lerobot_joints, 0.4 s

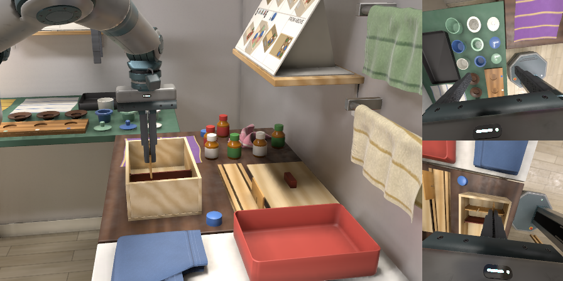R joints 122 38 -125 121 -74 66 -18, 511 -194 147, 0 0 -100, -100 0 0, 3. L joints 6 101 16 125 112 -102 38, 371 482 272, 0 0 -100, 0 -100 0, 128. Torso joints 623. Base. Camera 476 -1122 532, 18 92 -35, 98 -19 0
{"right_j1.pos": 122.5, "right_j2.pos": 37.9, "right_j3.pos": -124.9, "right_j4.pos": 120.8, "right_j5.pos": -74.2, "right_j6.pos": 66.4, "right_j7.pos": -18.0, "right_grip.pos": 2, "left_j1.pos": 6.2, "left_j2.pos": 101.0, "left_j3.pos": 16.2, "left_j4.pos": 124.7, "left_j5.pos": 112.3, "left_j6.pos": -101.6, "left_j7.pos": 38.0, "left_grip.pos": 100, "t1.pos": 623.2, "forward.pos": 0.0, "left.pos": 0.0, "turn_left.pos": 0.0}

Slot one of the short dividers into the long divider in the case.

{"right_j1.pos": 121.3, "right_j2.pos": 37.5, "right_j3.pos": -125.3, "right_j4.pos": 120.9, "right_j5.pos": -75.8, "right_j6.pos": 65.5, "right_j7.pos": -17.3, "right_grip.pos": 0, "left_j1.pos": 6.3, "left_j2.pos": 101.0, "left_j3.pos": 16.2, "left_j4.pos": 124.7, "left_j5.pos": 112.3, "left_j6.pos": -101.6, "left_j7.pos": 38.0, "left_grip.pos": 100, "t1.pos": 623.2, "forward.pos": 0.0, "left.pos": 0.0, "turn_left.pos": 0.0}
